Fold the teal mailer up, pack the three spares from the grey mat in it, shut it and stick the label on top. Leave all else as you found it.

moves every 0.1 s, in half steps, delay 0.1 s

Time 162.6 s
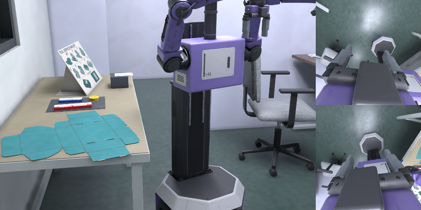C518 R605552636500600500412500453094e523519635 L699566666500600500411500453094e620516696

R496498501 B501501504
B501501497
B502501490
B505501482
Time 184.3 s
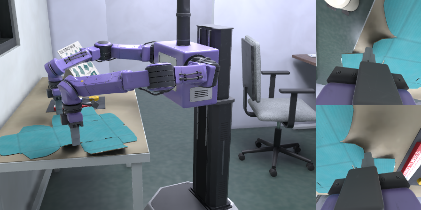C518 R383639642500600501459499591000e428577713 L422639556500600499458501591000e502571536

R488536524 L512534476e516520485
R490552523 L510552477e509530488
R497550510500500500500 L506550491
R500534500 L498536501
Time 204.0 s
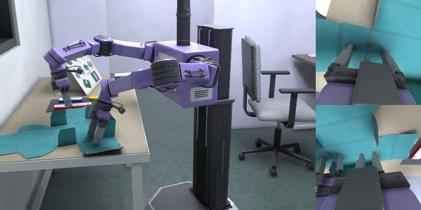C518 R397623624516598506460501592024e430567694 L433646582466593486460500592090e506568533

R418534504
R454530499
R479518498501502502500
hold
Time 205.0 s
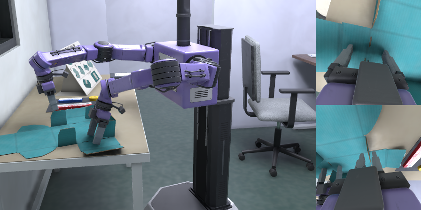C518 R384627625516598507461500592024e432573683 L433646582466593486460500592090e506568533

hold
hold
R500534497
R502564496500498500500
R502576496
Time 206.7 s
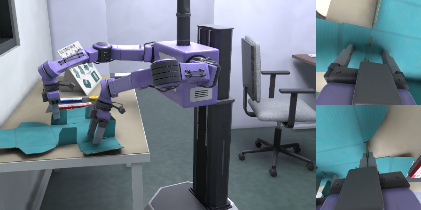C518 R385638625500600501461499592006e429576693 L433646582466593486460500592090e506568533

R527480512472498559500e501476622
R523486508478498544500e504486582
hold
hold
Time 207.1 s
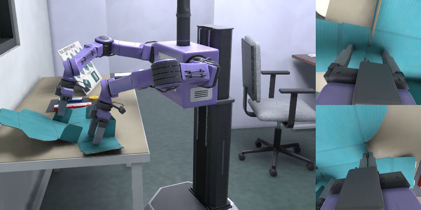C518 R389635627468594487461500592006e429570714 L433646582466593486462500592090e507568533

hold
hold
R512498503502498499508
R524494509
R541494514
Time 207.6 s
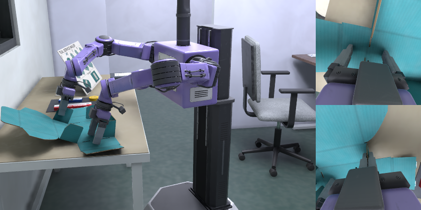C518 R389635628468594487462500592007e429570715 L433646583466593486462500593090e507568533

R549496518
R558504517508508497508
R562512513514518495500e502482486
R562522509516528491500e499486468
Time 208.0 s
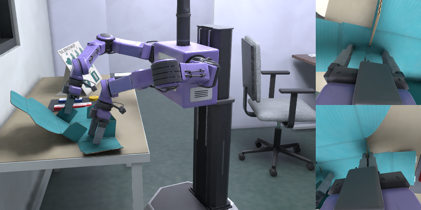C518 R396634630467594487462500593008e430568718 L433646583466593487463500593090e507568533

R559530506512532486500
R550536503506530485500
R540538503501526484500
R523532500499518488500
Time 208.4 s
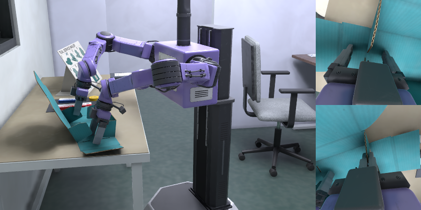C518 R406636632471596498478495597008e430565714 L433646583466593487463500593090e506568533

hold
R500516500
hold
hold
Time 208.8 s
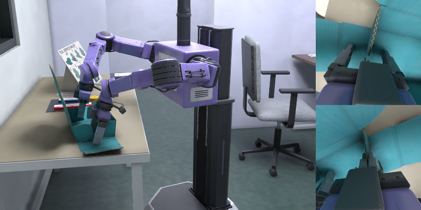C518 R410639632475597499485497599007e430565713 L433646583466593487462500593090e506568533

hold
R505518504499504496490 L492510493494498509500
R514524509495506494500 L486502491492502519500e505506496
R517526510 L479500488490502523500e507512492
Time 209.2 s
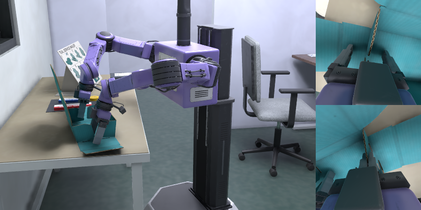C518 R411640632475597499486498599006e430565714 L433646583465592486462500593090e507568533

L478502491491502522500e504512495
L484506492
L491508494496500511460
L496508498498500504460
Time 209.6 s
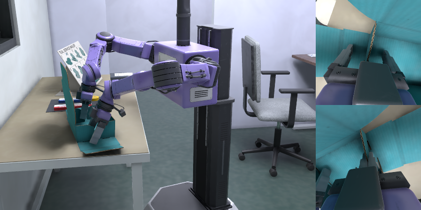C518 R412641633476597497488500599006e430566715 L430645581456588482463500593090e507569532

L499508498498500504460
L500508500500500503460
L499508498500500503460
hold
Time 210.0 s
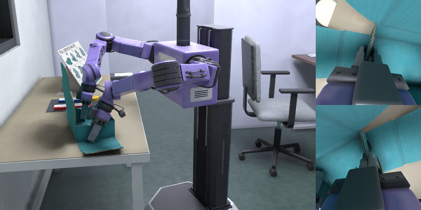C518 R412641633476597497488500599006e430566715 L429645581454587482463500593012e507569532

hold
hold
R499510498502502496510
R500510497502502496509
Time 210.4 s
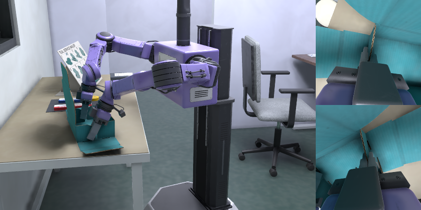C518 R413642633477597497488500599016e430566715 L429645581454587482463500593006e507569532

R500498493500500497500
R501452494e505482504
R497406500e511464514
R494382522502496496500e518454537
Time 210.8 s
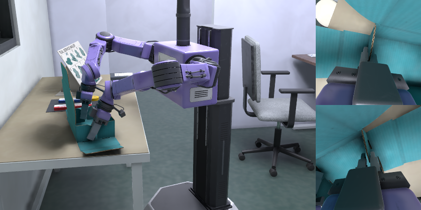C518 R413639632478597497488500599015e430566715 L429645581454587482463500593006e507569532

R490388550504490492485e522460556
R482422589505484486500e525484586
R474460619507482482500e528510607
R463496638507480480500e531530614
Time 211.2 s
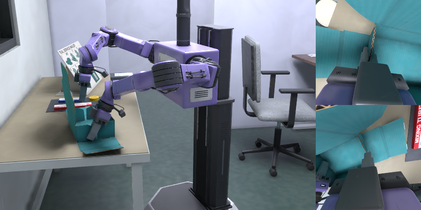C518 R411621641482598497482500598000e433559723 L429645581454587482463500593006e507569532

R456518641507480480500e532540603
R446536635506478481500e533546590
R440552627506480481500e530546573
R443574610505482484500e522548553
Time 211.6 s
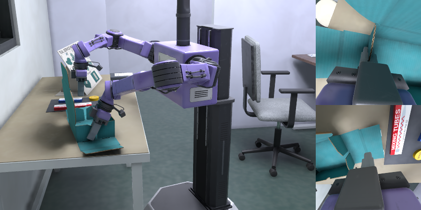C518 R404624664493600498470500595000e439565741 L429645581454587482463500593006e507569532

R452590589503486488500e516548538
R469592556
R485582526
R497564502
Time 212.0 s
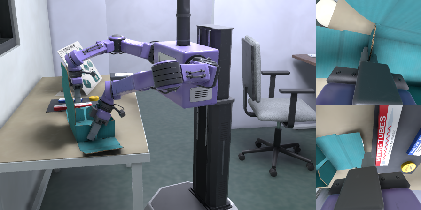C518 R397638678500600499463501593000e442573749 L429645581454587482463500593006e508569532

R503550490
R506530485
R508510481
R509484478
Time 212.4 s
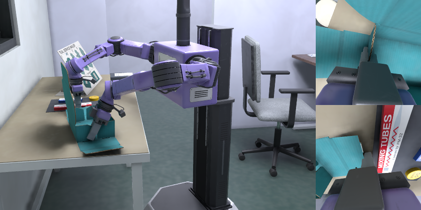C518 R397646677500600500463500593000e441575748 L429645581454587482463500593006e507569532

R509462476
R514446462489500496500
R520442447477498490500
R527450432465498484500e502500503
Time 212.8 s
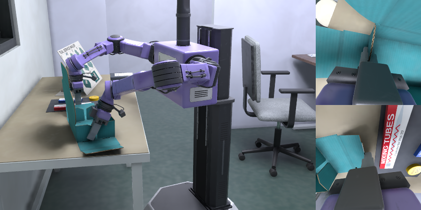C518 R399639674501600498463502593000e440573746 L429645581454587482463500593006e507569532

R531464424456498481500e504514509
R531486424450500477500
R525504434448500477500
R516532458458500481500
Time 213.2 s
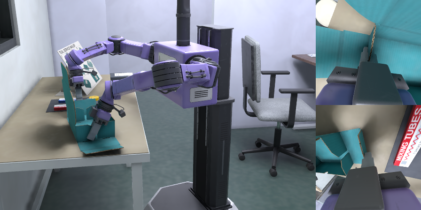C518 R404634661512595470465533588000e441575748 L429645581454587482463500593006e507569532

R507556482472500489500
R500568503
R496566511493500498500
R496548511
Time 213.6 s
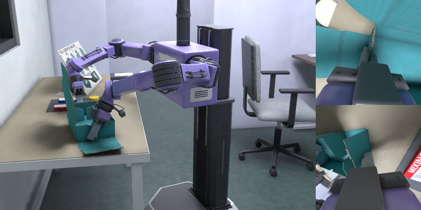C518 R405642659517589459466545583000e442579750 L429645581454587482463500593006e508569532

hold
R500500500
R502478493
R505460484
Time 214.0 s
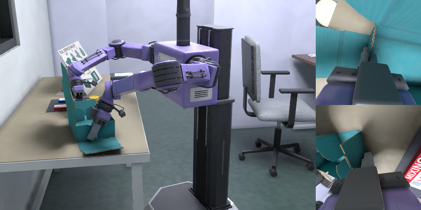C518 R404645660517589458467545583000e443580751 L429645581454587482463500593006e508569532

R509450478e496492495
R510448470
R512450466500500500514
R512456463
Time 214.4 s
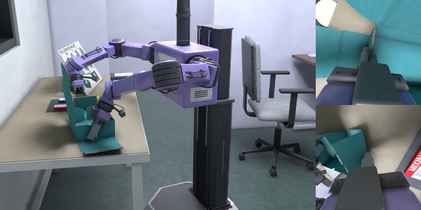C518 R405638658517589458467545583000e442579750 L429645581454587482463500593006e508569532

R512464463499500498532
R514474462496500498500
R516482461492500496500
R518490454489500496500
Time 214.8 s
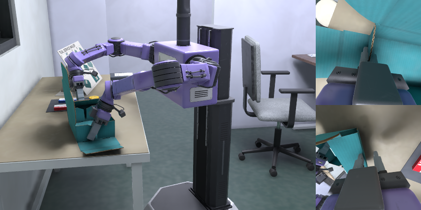C518 R408631652517589457467546582032e441577748 L429645581454587482463500593006e507569532

R520494447486502498514
R519492438488510517500
R514486432493522540521e498488494
R511490424501532564500e491476482
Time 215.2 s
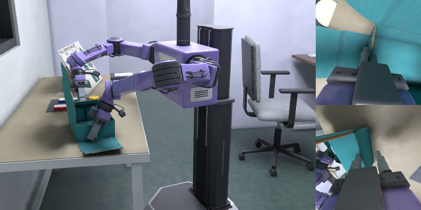C518 R411629642509586450468550580067e440576746 L429645581454587482463500593006e508569532

R511492422505534576500e479472458
R510496440503524560500e480474460
R505496464499512536500e487486472
hold
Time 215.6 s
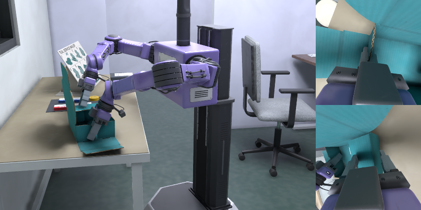C518 R412628633473584454466537587067e437572741 L429645581454587482463500593006e507569532

hold
hold
hold
R501514494514500505500
R503524490526500511500
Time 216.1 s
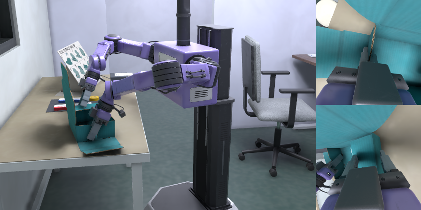C518 R412628632470583453465536587067e436571740 L429645581454587482463500593006e508569532

R503534490534500515500
R499538496534500515495
R495542504530500513500
R494544509527500510490e486498455
